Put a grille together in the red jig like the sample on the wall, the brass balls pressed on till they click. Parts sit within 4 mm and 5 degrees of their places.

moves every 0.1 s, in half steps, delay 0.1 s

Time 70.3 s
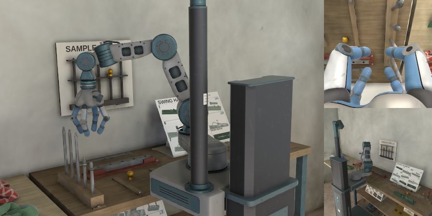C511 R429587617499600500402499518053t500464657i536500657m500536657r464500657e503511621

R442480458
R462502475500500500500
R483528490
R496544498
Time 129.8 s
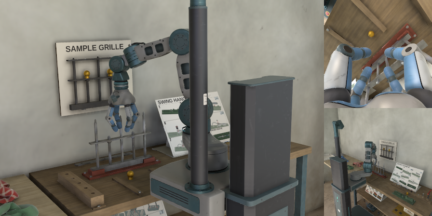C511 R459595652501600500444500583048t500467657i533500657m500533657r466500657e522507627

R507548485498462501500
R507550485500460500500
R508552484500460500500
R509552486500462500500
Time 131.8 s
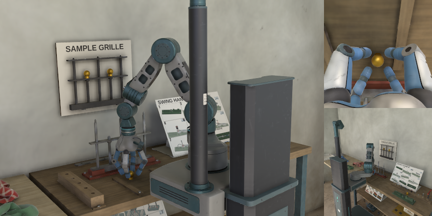C511 R465640643500600500402500518047t500467657i533500657m500533657r466500657e504515632

hold
hold
Rt500505500i496500500m500496500r505500500
hold
Rt500505500i496500500m500496500
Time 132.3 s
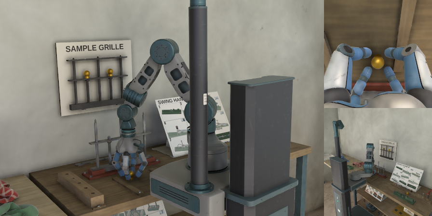C511 R465641643500600500402500518046t500468657i533500657m500533657r467500657e504516633

Rt500505500i496500500m500496500r505500500
Rt500505500i496500500m500496500r505500500
Rt500505500i496500500m500496500
Rt500505500i496500500m500496500r505500500
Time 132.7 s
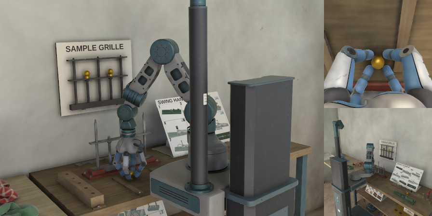C511 R465641643500600500402500518034t500475657i528500657m500527657r473500657e504516633

Rt500505500i496500500m500496500r505500500
Rt500499500i496500500m500496500
Ri496500500m500501500r499500500
Rt500501500i499500500m500499500r501500500
Rt500512495i486500493m500485493r515500493
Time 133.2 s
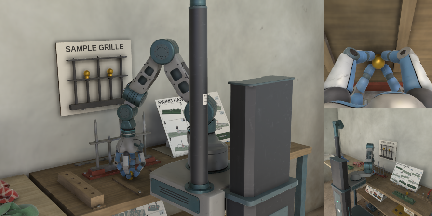C511 R465641643500600500402500518029t500477658i523500658m500524658r477500658e504516633

Rt500521489i473500484m500471484r529500483
Rt500520489i472500483m500471483r530500482
R500488500t500517491i475500486m500474485r526500485
R497466500
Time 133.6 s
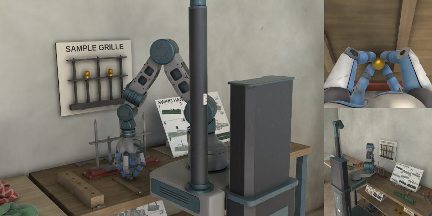C511 R465641643500600500402500518023t500481656i521500656m500522657r479500657e504516633

R491438501
R485416503
R479400508t500519490i472500484m500471483r529500483
R474394512t500521488i469500480m500467479r533500479
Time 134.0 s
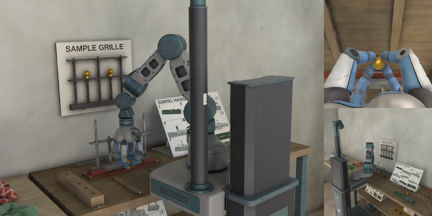C511 R463627644500600500402500518023t500481656i521500656m500522657r479500657e511512630

R469392515t500524486i466500477m500464476r536500476
R467392519
R464394529
R458400538
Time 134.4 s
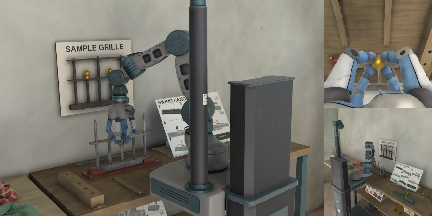C511 R456604647500600500402500518022t500481656i520500656m500522657r479500657e519508628

R455414550
R450434564
R452464567
R457502560
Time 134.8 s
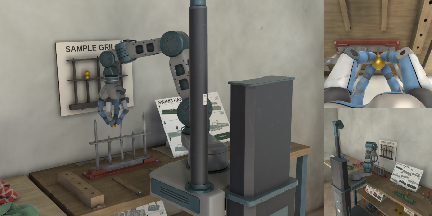C511 R447587659500600500402500518022t500481656i520500656m500522657r479500657e514509630

R470532544
R482548526
R491542511
R498522504
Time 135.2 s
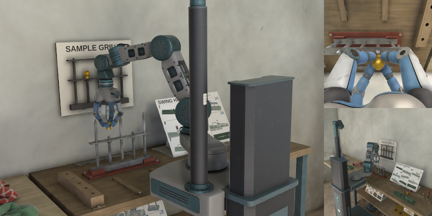C511 R441594667501600499402501518022t500481656i520500656m500522657r479500657e505512635

hold
hold
hold
R500508500
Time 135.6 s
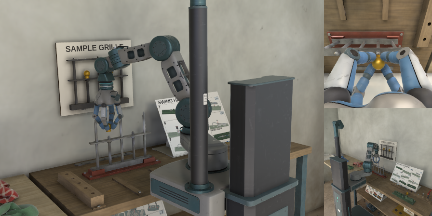C511 R441595667500600500402500518022t500481656i520500656m500522657r479500657e504513635

R502516499
R502520499
R500520500
R500520500
